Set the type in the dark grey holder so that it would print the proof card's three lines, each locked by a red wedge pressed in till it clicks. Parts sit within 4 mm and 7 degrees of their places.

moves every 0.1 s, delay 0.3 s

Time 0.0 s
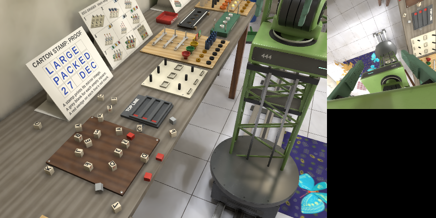C540 R576587443500600500415500553104e616434504

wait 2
R500499500e503503504
Re505507508
Re507510511
Re508513512
Re509515514
Re510518516
Re511520516
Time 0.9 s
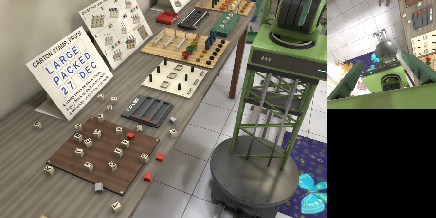C540 R576586443500600500415500553104e618437507

Re511521516
Re511521516
Re510521515
Re509521514
Re508521513
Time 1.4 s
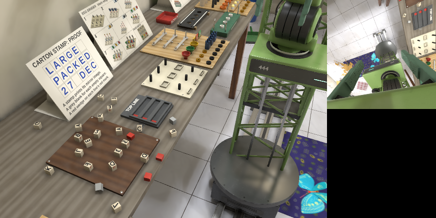C540 R576586443500600500415500553104e624448517

Re507519511
Re506516509
R500501500e504513507
Re503510504
hold
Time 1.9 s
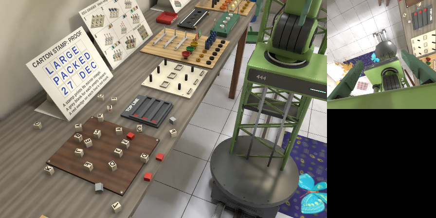C540 R576586443500600500415500553104e628459523

hold
hold
hold
hold
B498500497
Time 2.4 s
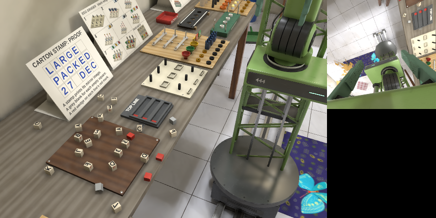C540 R576586443500600500415500553104e629461525

B491500487
B480500473
B468500458
B458499445
B451496435
B447494429
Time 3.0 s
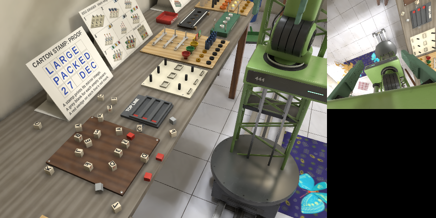C540 R575587448500600501417500556104e630461528

R500500500 B446491427
B447488429
B452487434
B459486441
B468487452
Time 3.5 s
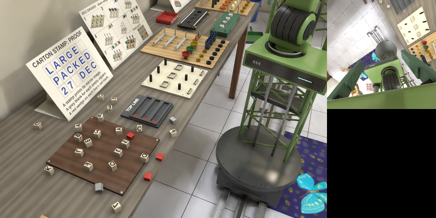C540 R568586487500600500433500574104e641461551

B477490466
B488494482
hold
hold
hold
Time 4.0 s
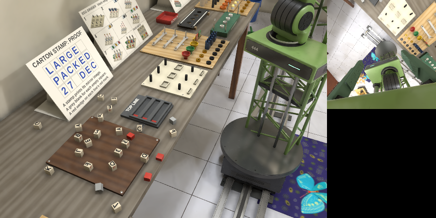C540 R566586523500600500449500586104e650461572

hold
hold
hold
R496507496500500500460
R491516492500499500460
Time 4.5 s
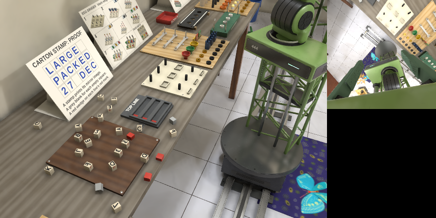C540 R565587523500600500450500586104e650461571

R484528485500498500460
R479538480500497500460
R475545475500497500460
R473547474500497500466
R475547474499497500500
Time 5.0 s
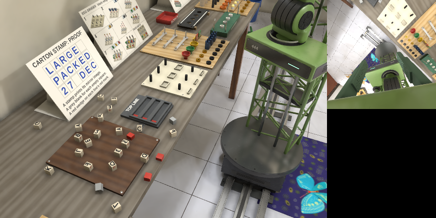C540 R561595519500600501448500585071e641461567

R474547474499497501500
R473548474500497501500
R474548474500497501500
R473548474499497500500
R473547474499497500500
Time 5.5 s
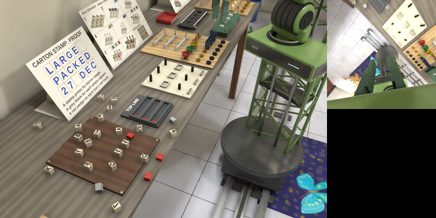C540 R546623504500600501443499582030e602466541

R473547474499497501500
R474548473499497501500
R474548474500497501500
R473547474500497501500
R474545475499497500500
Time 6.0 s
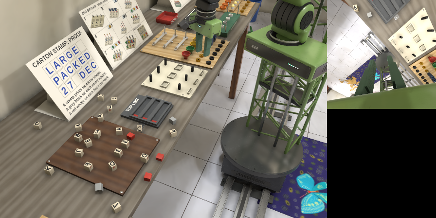C540 R533646491500600500439500579030e577477522

R476542477499498500500
R481533482500498501500
R488520488
R494508495
R498503499
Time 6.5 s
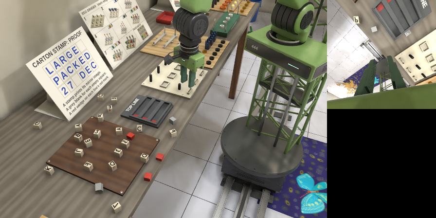C540 R519671477501600501434500576030e551499500

hold
hold
hold
R496508495
R491518489500499500500
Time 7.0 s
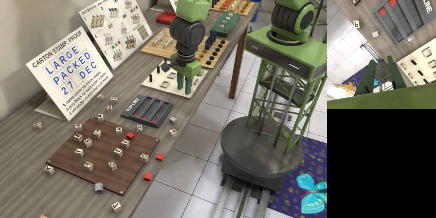C540 R518674476500600500434500575030e549501498

R484533482500497500500
R480540478499497500500
R482536481499498500500
R487525487500498500500
R494512493
hold
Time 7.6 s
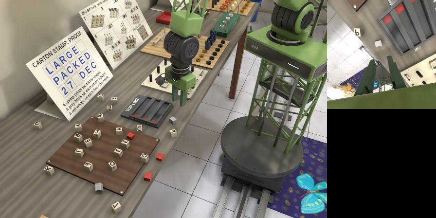C540 R512686469500600500432500573030e540512490

hold
hold
hold
hold
hold
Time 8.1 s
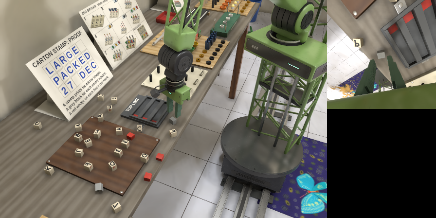C540 R509692465500600500431500572030e536519486

R500504500500501500500
R500509500500502500500
R500515500500503500500
R500518501
R500516501500501500500
R500511500
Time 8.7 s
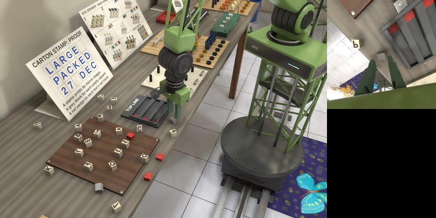C540 R509695465500600500432500573030e535520485

R501505500
hold
hold
R500500500500500500481
hold
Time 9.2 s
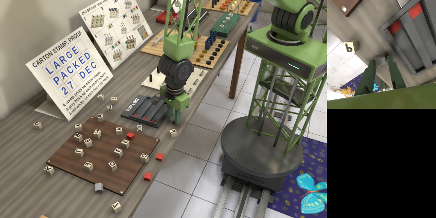C540 R509701465500600500433500574030e531526482

hold
hold
hold
hold
R500494500
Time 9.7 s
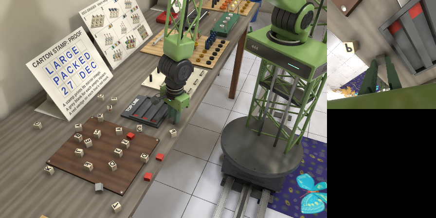C540 R509701465500600500433500574021e531526482

R499488500
R498478501500499500500
R493471502500498500500
R481470506500494500500
R468476510500489500500
R456486514500485500500
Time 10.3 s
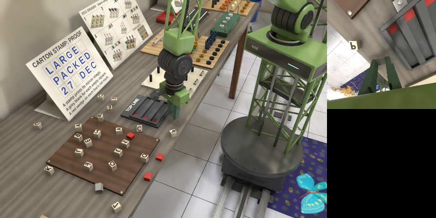C540 R508693466500600500432500574021e535519486

R449494516500482500500
R447503516500482500500
R452509515500484500500
R465512511500488501500
R478511507500492501500
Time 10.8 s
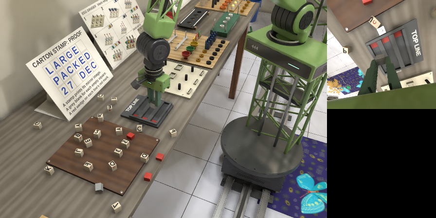C540 R485686473501600500415501553021e527519498

R490507503
hold
hold
hold
hold
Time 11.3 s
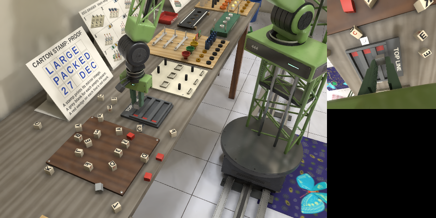C540 R474690476500600500409500541021e520524501

hold
hold
hold
R500500499
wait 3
R500501500499500500500
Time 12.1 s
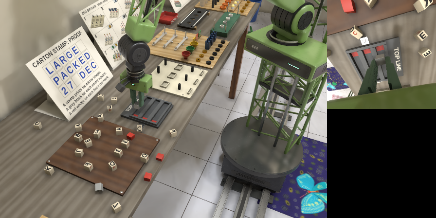C540 R474690476500600500409500541021e520524501

R500504501498500501500
R500508501498500501500
R500512501498500501500
R500513500
R500512500
R500509499
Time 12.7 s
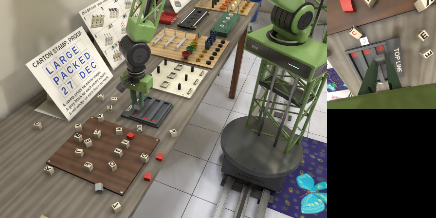C540 R474692476499600498409500542021e519525501

R500506500
hold
hold
hold
R500500500500500500510
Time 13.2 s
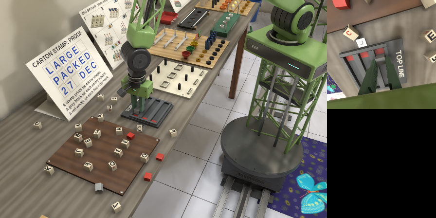C540 R474697476499600497409500541021e517529500

R500500500500500500509
hold
hold
hold
hold
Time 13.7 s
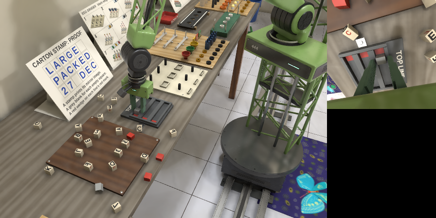C540 R474698476499600497409500541030e516529500

R500495500
R500489500
R499482501500499500500
R496478503500497500500
R486481510500492500500
R476488518501487500500
R466497526501481500500
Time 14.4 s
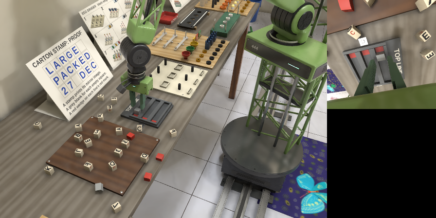C540 R473691477499600497408500540030e520524502

R461501530501477500500
R459506531502477500500
R463509528502479500500
R473510520501485500500
R483508513501490500500
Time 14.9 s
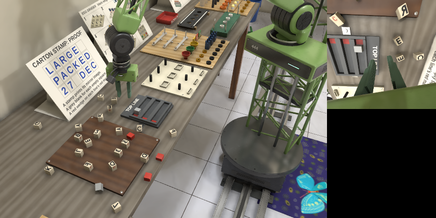C540 R458688488500600498401500510030e514525511

R492505506
hold
hold
hold
hold
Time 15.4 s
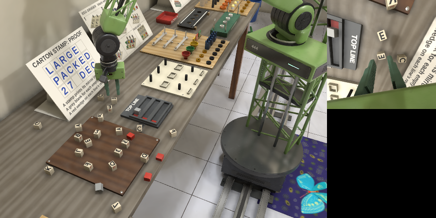C540 R447692496500600500401500489030e506532517

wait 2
R500504500500499500500
R500509500
R500516501500499500500
R500519501
R500517500500499500500
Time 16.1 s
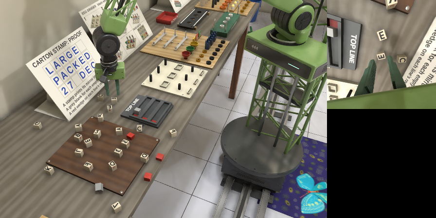C540 R447694496500600500401500489030e506533517

R500512500
R500505500
hold
R500500500500500500481
hold
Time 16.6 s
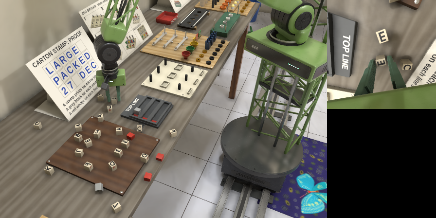C540 R447701496500600500401500488030e502538516

hold
hold
hold
hold
R500495500
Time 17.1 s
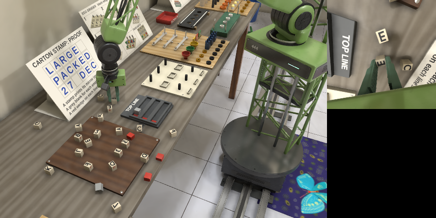C540 R447701496500600500401500488021e502538516

R500489500
R502479499500501500500
R505473497500503500500
R514471492500508500500
R525475486500514499500
R536483479500520499500
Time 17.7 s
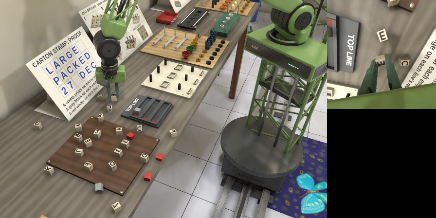C540 R448693496500600500401500490021e506532516

R543492475500524500500
R545503475500524500500
R541508478500522500500
R530511484500517499500
R518510490500510499500
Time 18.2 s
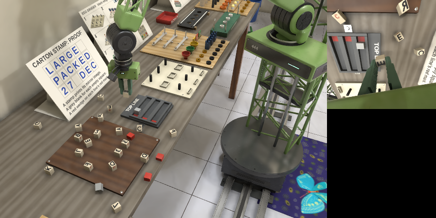C540 R465686486500600500402500521021e516523511

R508507495500505499500
hold
hold
hold
hold
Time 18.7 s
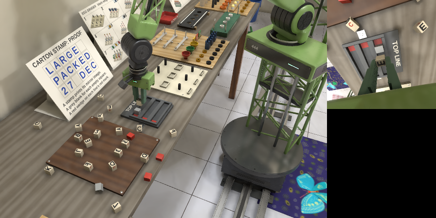C540 R476690480500600500409500542021e520523503

R500502500499500501500
R500505500
R500509500
R499512499
R499513499
R500512499
